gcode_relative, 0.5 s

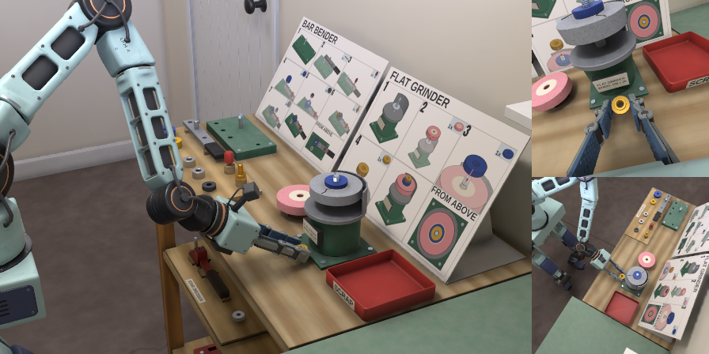R 572 -8 26, 83 -1 -56, -1 -100 0, 32. Base. Camera 47 -1066 798, 36 81 -46, 91 -41 -2

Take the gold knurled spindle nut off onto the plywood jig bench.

G91 G1 X-19.7 Y-5.3 Z24.0 A0.3 B13.7 C-10.7 S22.3
